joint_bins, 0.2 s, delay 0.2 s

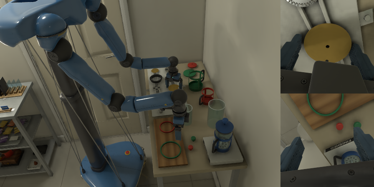R joints -2 30 77 0 -107 2, 607 -197 193, 0 0 -100, 0 100 0, 94. L joints 21 12 72 0 -85 56, 479 367 17, 0 0 -100, 97 -22 0, 94. Torso joints 845. Base. Camera 741 -1016 1136, -28 72 -63, 96 26 -12

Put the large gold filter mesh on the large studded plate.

128 128 128 128 128 128 255 128 128 128 128 128 128 251 128 128 128 128
